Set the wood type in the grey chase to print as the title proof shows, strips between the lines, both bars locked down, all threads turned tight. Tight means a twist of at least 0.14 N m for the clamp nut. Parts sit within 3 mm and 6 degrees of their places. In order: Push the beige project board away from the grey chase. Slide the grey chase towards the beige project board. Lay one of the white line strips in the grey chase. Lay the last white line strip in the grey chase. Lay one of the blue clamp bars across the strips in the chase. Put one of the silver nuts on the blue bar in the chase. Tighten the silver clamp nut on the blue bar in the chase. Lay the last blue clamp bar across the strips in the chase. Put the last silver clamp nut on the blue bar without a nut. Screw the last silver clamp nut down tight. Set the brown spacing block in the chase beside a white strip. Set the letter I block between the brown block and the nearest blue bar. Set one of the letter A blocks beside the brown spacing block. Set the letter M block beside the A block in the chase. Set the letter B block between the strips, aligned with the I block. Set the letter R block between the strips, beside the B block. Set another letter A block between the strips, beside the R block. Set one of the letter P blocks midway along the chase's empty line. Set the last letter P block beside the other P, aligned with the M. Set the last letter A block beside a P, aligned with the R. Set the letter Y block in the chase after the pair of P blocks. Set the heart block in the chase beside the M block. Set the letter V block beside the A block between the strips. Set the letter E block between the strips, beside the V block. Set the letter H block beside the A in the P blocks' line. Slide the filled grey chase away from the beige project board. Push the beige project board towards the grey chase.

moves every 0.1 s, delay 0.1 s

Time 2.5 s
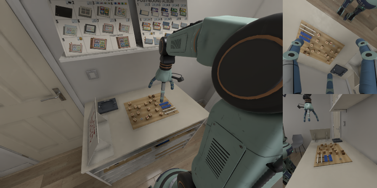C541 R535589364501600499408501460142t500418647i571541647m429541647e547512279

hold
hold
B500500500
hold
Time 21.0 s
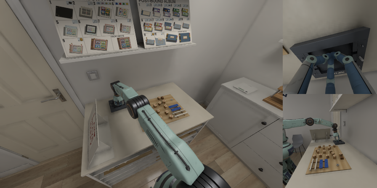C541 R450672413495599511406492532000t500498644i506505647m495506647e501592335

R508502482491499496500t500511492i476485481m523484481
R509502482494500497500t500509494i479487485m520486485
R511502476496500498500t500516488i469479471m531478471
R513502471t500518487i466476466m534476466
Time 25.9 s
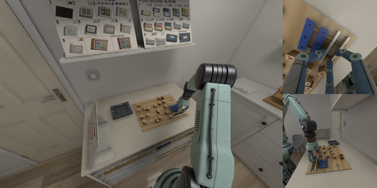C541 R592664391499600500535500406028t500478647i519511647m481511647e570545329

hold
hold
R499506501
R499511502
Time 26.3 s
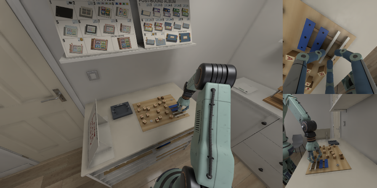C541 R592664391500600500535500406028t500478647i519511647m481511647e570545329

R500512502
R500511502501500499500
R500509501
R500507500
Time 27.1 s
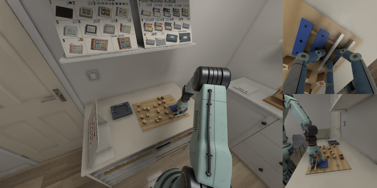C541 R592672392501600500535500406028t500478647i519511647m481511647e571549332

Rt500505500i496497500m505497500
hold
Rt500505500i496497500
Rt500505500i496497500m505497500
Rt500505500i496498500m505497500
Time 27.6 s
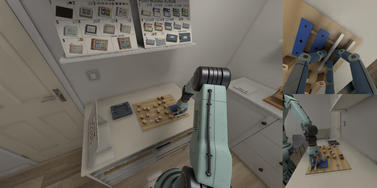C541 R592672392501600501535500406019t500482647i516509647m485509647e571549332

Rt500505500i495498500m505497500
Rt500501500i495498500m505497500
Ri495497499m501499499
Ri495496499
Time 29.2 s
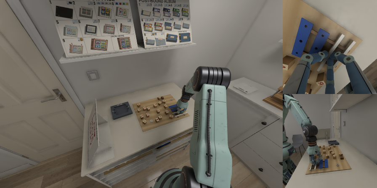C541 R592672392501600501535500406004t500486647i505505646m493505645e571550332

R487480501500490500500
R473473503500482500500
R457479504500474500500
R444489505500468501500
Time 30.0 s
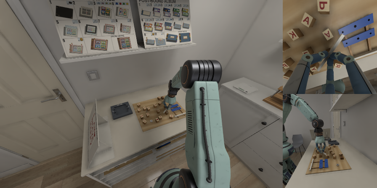C541 R560661395500600502587501450004t500486647i505505646m493505645e554542328

R438500506501455500500
R439500506501455500500i493492494m507494495
R438500506502453500500
R439501506502453500500
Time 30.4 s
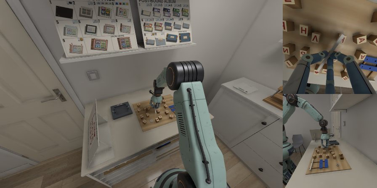C541 R529661397499600503597500525004t500486647i505505646m493505645e538544329

R438501505502453500500
R438500506502454500500
R439500506502455500500
R438500506502455499500
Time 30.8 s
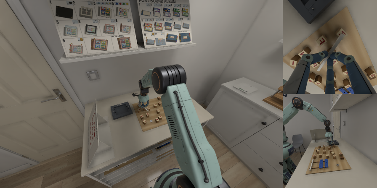C541 R505661399498600504564498577004t500486647i505505646m493505645e528548330

R438500506502458499500
R438501506502460499500
R439502506502464500500
R439503506502467500500
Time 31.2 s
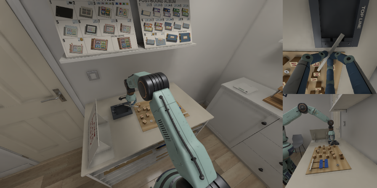C541 R478661402498600505504495600004t500486647i505505646m493505645e515558331

R450507505502474500500
R462511503501481500500t500511495i493491495m506493496
R479511502501490500500
R493509501501496500500
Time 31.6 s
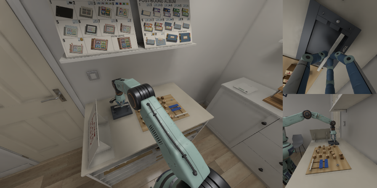C541 R454665404497600505462494592004t500486647i506505646m493505645e502576332

R500505500
hold
hold
hold
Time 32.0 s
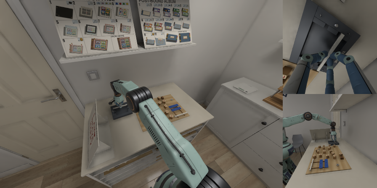C541 R454667404496600506460493592004t500486647i505505646m492505645e502576332

R500502500499500500500
R500504500498499500500
R500505500
R500504500
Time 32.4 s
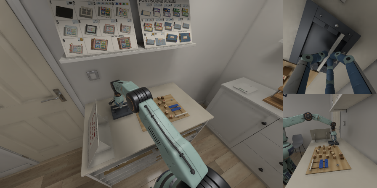C541 R454667404496600504460495591004t500486647i505505646m492505645e502578333

R500504499
R500504500
hold
R501501500501500499500
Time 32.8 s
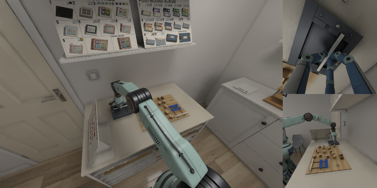C541 R454669404496600504460495591004t500486647i505505646m492505645e502579333

R502501500
R501501499501500499500
R500501499
R500502499499500499500t501512494i494492495m505494496
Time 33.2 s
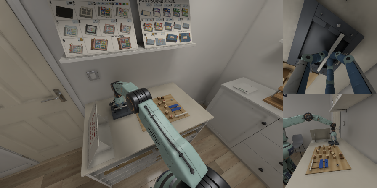C541 R454670404498600506459494591004t500486647i505505646m493505645e502578333

R500503500496500498500
R499504501494500497500
R499505502494500498500
R500505501496500500500
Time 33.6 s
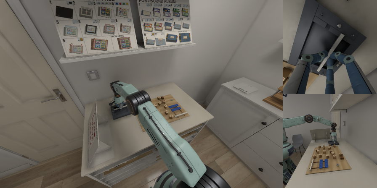C541 R454671403501600499460501591004t500486647i505505646m492505645e501589334

R500504501
R500503501
R500502500
hold
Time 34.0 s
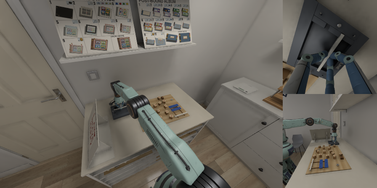C541 R454672404501600497460503591004t500486647i505505646m492505645e501592335

hold
Rt500506497i497496498m502497498
Rt500501500i499500500m501500500
Rt500498500i502501500m498501500
Rt500496500i504502500m496502500
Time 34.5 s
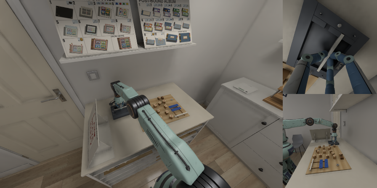C541 R454672404501600497460503591006t500485647i506506646m492506646e501592335

Rt500494499i510504499m493503500
Rt500494499i511504500m492503501
Rt500499499i508503500m495502501
Rt500501500i503501501
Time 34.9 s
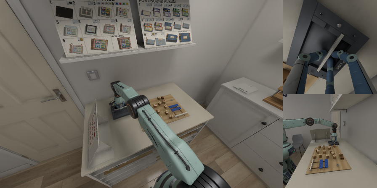C541 R454672404501600497460503591021t500479646i515509646m485509646e501592335

hold
hold
Ri500499500
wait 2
R500496500t500497500i503502500m496502500
R502489500i503502500
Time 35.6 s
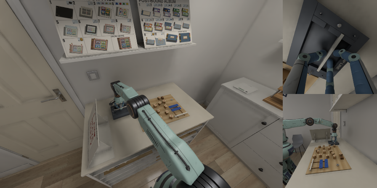C541 R454672404501600497460503591022t500481647i516509646m484509646e501592335

R511477499
R524469497
R542475494500501500500
R556487492
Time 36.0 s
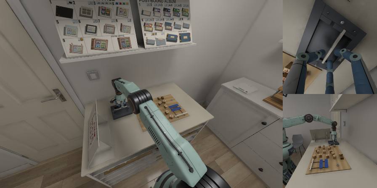C541 R459664403500600497459503591028t500478647i519511647m481511646e504579334

R562494492
R562498491500501500500
R563500491
R562500491500501499500
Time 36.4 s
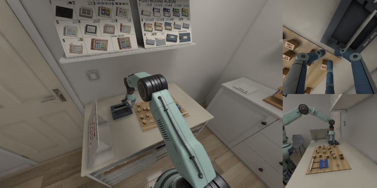C541 R485660400500600498461502592029t500478647i519511647m481511646e518557332

R563500491
R563499491500501499500
R562499491
R562500491500501499500
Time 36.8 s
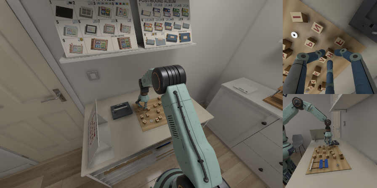C541 R513660396500600498462502592029t500478647i519511647m481511646e531547330

R563500492
R563500492501501499500
R561500492
R561500491500501499500
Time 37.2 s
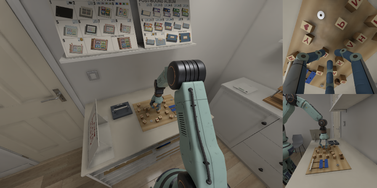C541 R541660393500600499463501593029t500478647i519511647m480511646e545541327

R562499492
R562500492500501500500
R562500492
R561501491501501499500
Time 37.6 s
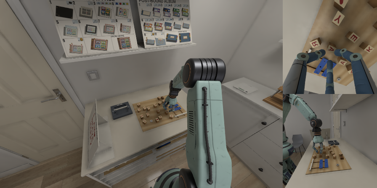C541 R568660389499600499464501593029t500478647i519511647m480511646e558539326

R553504493
R543507494
R526508496
R511508498
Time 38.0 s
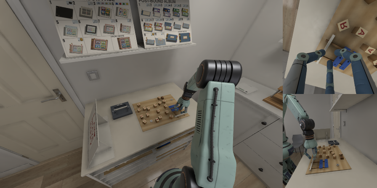C541 R591662386499600500465500594029t500478647i519511647m480511646e570541326

hold
R500501500
hold
hold
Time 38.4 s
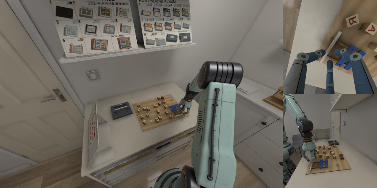C541 R595664385500600500465500594029t500478647i519511647m480511646e571542326

R499506500500501500500
R499512500
R499513501
R499511501
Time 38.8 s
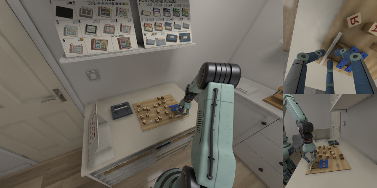C541 R594667385500600500466500594029t500478647i519511647m480511646e572544327

R500510500
R500508500
R500506500
R500505500
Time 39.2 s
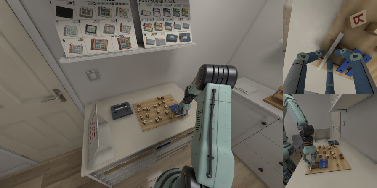C541 R594671386500600500466500594029t500478647i519511647m480511646e572546329

hold
hold
Rt500505500i496497500m503498500
hold
Rt500505500i496497500m503498500
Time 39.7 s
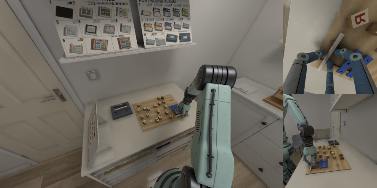C541 R594672386500600500466500594028t500479647i519511647m481511646e572547330

Rt500505500i496498500m504498500
Rt500505500i496498500
Rt500505500i496498500m504498500
Ri495497500m504498500
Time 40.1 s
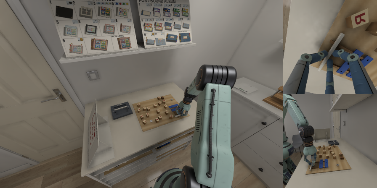C541 R594672386500600500466500594016t500485647i514508647m485509646e572547330

Rt500500499i500500499
Rt500499499i500500499m504497500
Rm504497500
Rm504497500
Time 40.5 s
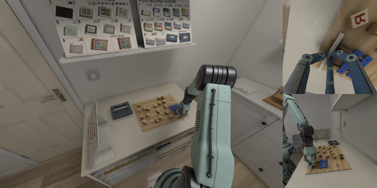C541 R594672386500600500466500594013t500485647i512508647m488508647e572547330

Rt500502499i499498499m502498498
Rt500506497i494496497m505496496
Rt500509496i490494495m508494494
Rt500510496m508494495
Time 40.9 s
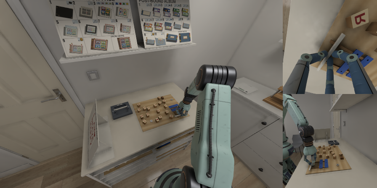C541 R594672386500600500466500594010t500485646i512507646m491506646e572547330

Ri495495497m506494496
Rt500509496i497495498m505494497
Rm504494497
Ri497494498m504493497
